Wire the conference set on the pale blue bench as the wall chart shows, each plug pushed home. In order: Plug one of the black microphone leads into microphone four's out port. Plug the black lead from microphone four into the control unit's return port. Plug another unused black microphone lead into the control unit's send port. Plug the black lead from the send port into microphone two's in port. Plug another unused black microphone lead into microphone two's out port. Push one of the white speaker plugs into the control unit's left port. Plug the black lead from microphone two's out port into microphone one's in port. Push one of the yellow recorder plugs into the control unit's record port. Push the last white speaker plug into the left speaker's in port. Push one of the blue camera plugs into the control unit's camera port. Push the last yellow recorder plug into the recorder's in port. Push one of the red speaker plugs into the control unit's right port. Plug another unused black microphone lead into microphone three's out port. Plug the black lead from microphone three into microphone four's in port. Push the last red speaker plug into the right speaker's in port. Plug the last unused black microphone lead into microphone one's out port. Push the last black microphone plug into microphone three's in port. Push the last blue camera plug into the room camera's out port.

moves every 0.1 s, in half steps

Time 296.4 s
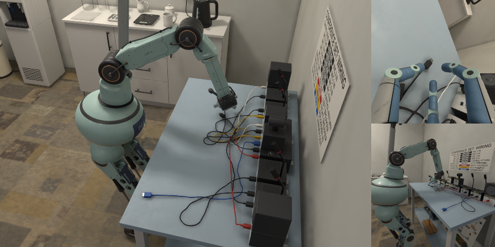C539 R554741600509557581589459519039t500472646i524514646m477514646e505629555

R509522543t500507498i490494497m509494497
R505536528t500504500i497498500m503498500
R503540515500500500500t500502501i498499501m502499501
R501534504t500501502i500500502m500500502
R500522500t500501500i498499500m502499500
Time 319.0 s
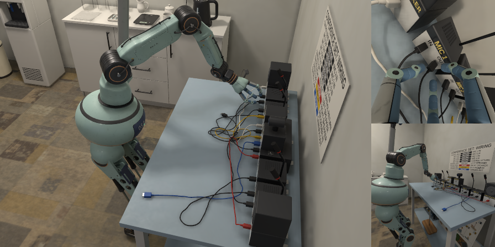C539 R595740607580557481507460409038t500473647i523513647m477514647e502632596

R503508500t500505500i495497500m505497500
R504516499
R504518499t500505500
R504512499t500504499i495497498m505497498
R502506499t500501499i498499499m502499499
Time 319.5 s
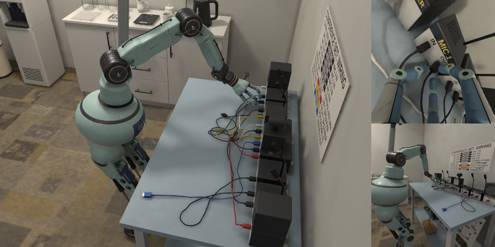C539 R596743607580557481507460409025t500479646i517510646m483510646e503634597

Rt500501500i499500500m500499500
Rt500499501i501501501m499501501
hold
Rt500504499i495497498m505497498
Rt500505500i496498500m504497500
Rt500505500i496498500
Rt500504500i498498501m503498501
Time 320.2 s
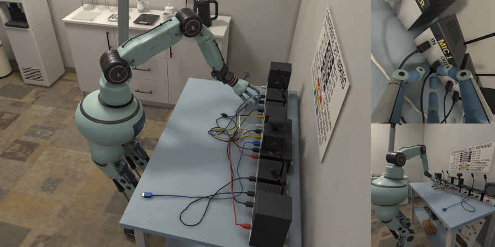C539 R596743607580557481507460409017t500483647i514509646m486508646e504634596

Rt500505500i497498500m504498500
Rt500505500i496498500m504498500
Rt500505500i496498500m505498500
Rt500505500i496498500m504498500
Rt500505500i496497500m505497500
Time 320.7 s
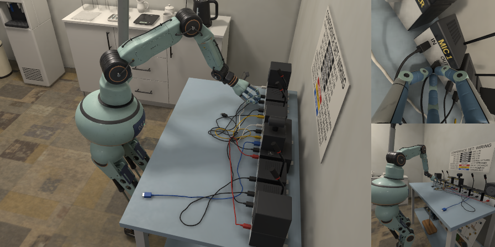C539 R596743607580557481507460409005t500490647i510506647m491506647e504634596

Rt500500499i496497500m505497500
Rt500499499i496497500m500499499
Ri495497500
Ri495497500
Ri494497499
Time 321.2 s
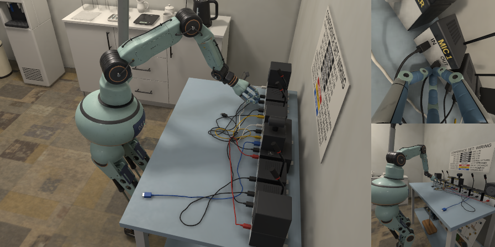C539 R596743607580557481507460409002t500489646i505503648m491505647e504634596

Rt500503499i495498497m505497498
Rt500507497i490495493m511494495
R500502500t500508497
Rt500505498i492496495m508496496
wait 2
R503500500t500505498
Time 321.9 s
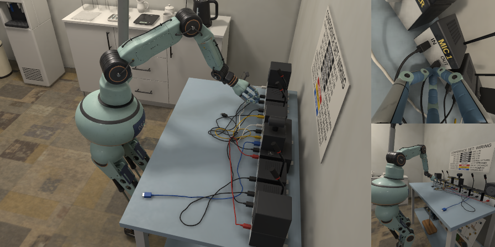C539 R596743607580557481507460409000t500491646i505502647m493503646e504634596

R507500500
R510500497t500505497i490495494m508496495
R515498497t500506497i489494494m509495495
R518498497t500507496i488494492m511495494
R520500498t500508496i488493492m513496494
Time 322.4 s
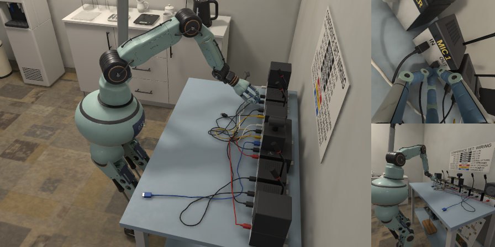C539 R596743606579558481507460409000t500491646i504502647m491500646e504635596

R524502495t500509495i487492491m514496493
R528502495t500510495i486492491m515496493
R533502494t500511495i485491490m516496492
R524502495t500512494i485491489m518495491
R519502496i484490488m519495490
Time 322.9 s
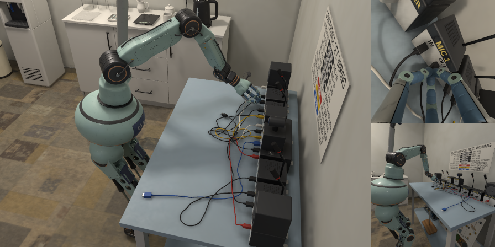C539 R598743606579558481508460409000t500491646i503502646m491500645e504635596

R515502497t500513493i483490487m520494489
R510502500t500514492i482489486m521494488
R506502501
R503502500t500513493i483489487m519493489
R503502500t500506496i493495493m511498494
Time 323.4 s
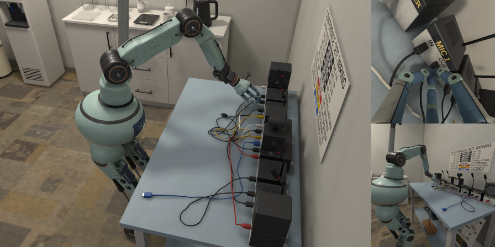C539 R597743606580557481507460409000t500492646i503502646m491500646e504635596

R503502500t500496499i506503498m499505499
Rt500491501i513506500m493508501
Rt500491502m492508502
Rt500493502m493507502
Rm497503501
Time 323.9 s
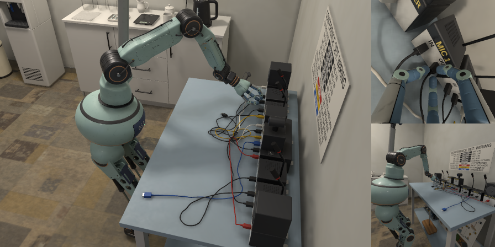C539 R598743606580557481507460409019t500482647i515508646m484509647e504635596

Rt500499500
R498498501t500491500i508505500m493504500
R496496501m492504500
R494492502
R494490502
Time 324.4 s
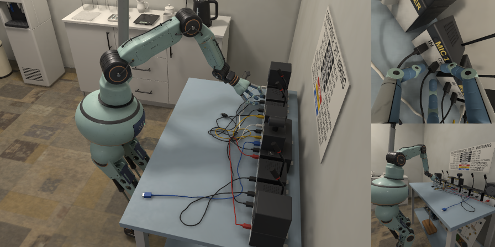C539 R597742607580557481507460409037t500473647i522513646m477513647e504634596

R493490500m499501500
R493492500
R496492501
hold
hold
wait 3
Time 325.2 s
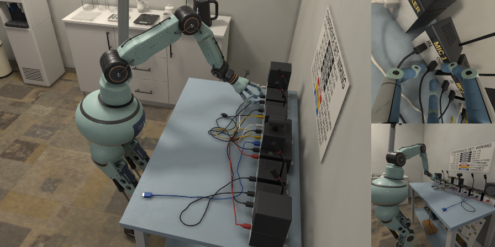C539 R596740607580557481507460409038t500473647i523513646m477514647e502632596

R496484501499498498500t500496500i504502500m496502500
R490468500499494498500
R480462497500486500500
R474464494500478500500m499501500
R465472493501470502500
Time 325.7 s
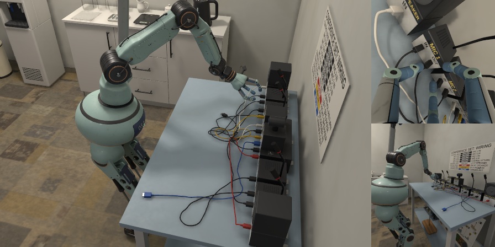C539 R592732606582556489516459410046t500469647i527515646m473515647e499624592

R461480491501468502500
R460488489500466500500
R463494490500466500500
R463498490501466502500
R465502488501466502500
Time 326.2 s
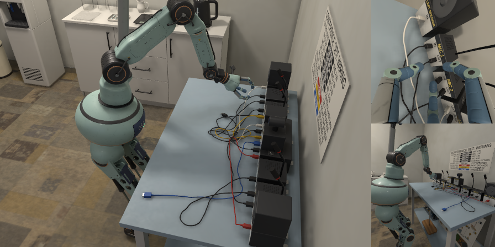C539 R581729605581557514543459419046t500469647i527515646m473516647e495615582

R467502489500466500500
R469502488500464500500
R470504485501462502500
R468504483501462502500
R470502482500462500500
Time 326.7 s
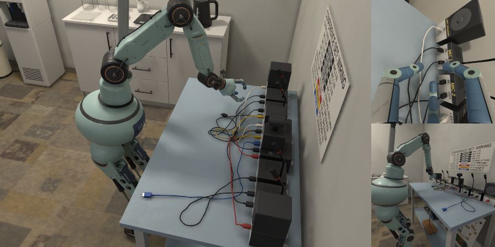C539 R572730602572557540567459438046t500469647i527515646m473516647e495613571

R473502483500462500500
R473502480501462502500
R473504480501460502500
R474504477500458500500
R474504474500456500500
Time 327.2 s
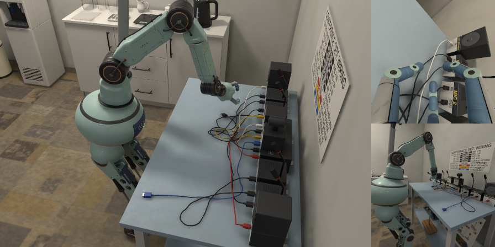C539 R563731597553557563585459467046t500469647i527515646m473516647e496614559

R475504471500456500500
R475504469501452502500
R474504464501450502500
R475506459500448500500
R477506455502446499500
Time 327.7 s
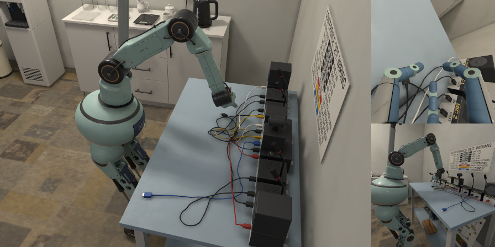C539 R555732588520558579591459507046t500469647i527515646m473516647e499621549

R481506450500444500500
R491508443500442500500
R506508439501446502500
R516510444501454502500
R521514458500466500500
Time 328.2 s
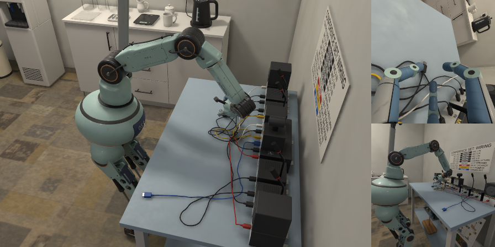C539 R552734573480558579577459549046t500469647i527515646m473516647e506636542

R517522473500478500500
R512526486500486500500
R506522498
R501518504
R500510503
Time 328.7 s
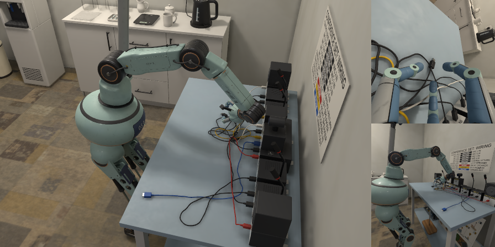C539 R555739570470558576570459558046t500469647i527515646m473516647e510647542

R500506503
hold
hold
hold
R501500502500504500500
R502500503502510499500
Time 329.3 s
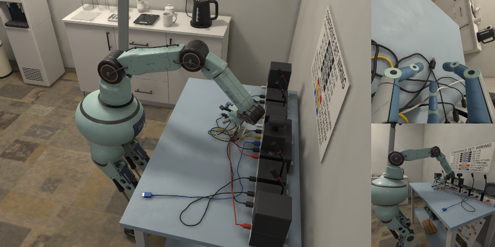C539 R555740570471558576571459558046t500469647i527515646m473516647e510647542

R503500505502514499500
R503500505500516500500
R502500503498514501500
R502500503500510500500
R501500502500506500500
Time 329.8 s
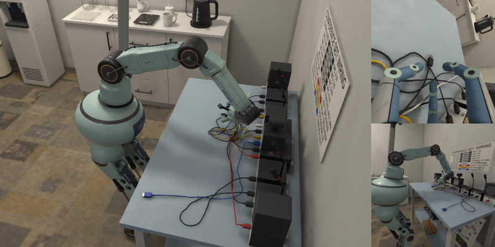C539 R556740571481558579577459548046t500469647i527515646m473516647e508643541

R500500500500504500500
hold
hold
hold
R497498517497498500500t500503499i497499499m504498499
